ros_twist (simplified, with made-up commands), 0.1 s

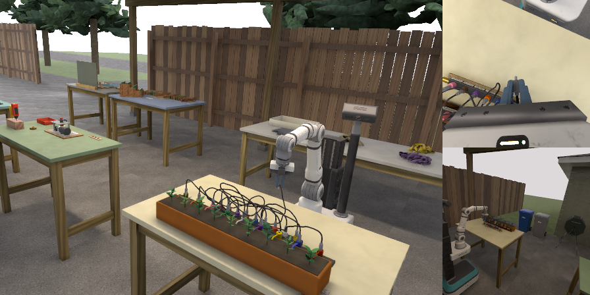R 519 19 188, -12 -8 -99, -48 88 -1, 12. Base. Camera 1868 740 816, -74 -61 -29, -65 76 6

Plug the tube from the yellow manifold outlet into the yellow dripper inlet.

twist: {linear: {x: 0.178, y: 0.139, z: 0.072}, angular: {x: 0.21, y: -0.46, z: -0.24}}
gripper: {position: 0.000}
cmd_vel: {linear: {x: 0.000, y: 0.000}, angular: {z: 0.00}}
